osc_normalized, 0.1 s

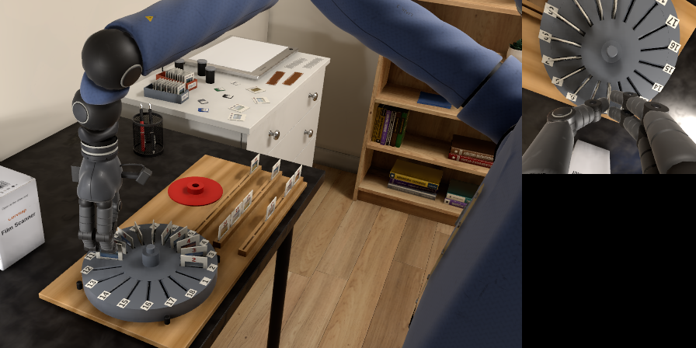R 710 226 85, 0 3 -100, -51 86 3, 0, tips 0 -10 176, 15 10 178, -15 9 178. Camera 64 755 700, 45 -74 -50, -83 -55 7

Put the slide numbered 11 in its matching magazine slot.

[0.004, 0.000, -0.014, -0.009, 0.015, 0.005, 1.00, 0.000, 0.000, 0.000, 0.000, 0.000, 0.000, 0.000, 0.000, 0.000]
